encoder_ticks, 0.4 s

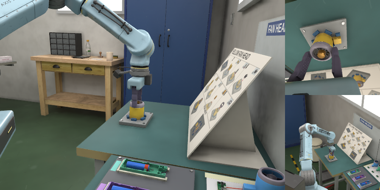R joints -42 54 -47 92 29 64 -7, 605 130 74, 0 0 -100, 53 85 0, 51. Torso joints 502. Base. Camera 378 -584 298, 31 91 -27, 95 -31 3
1575,2661,1515,3099,2375,2780,1967,51,502,0,0,2048

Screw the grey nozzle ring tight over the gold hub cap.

1535,2746,1365,3081,2472,2896,2414,47,501,0,0,2048
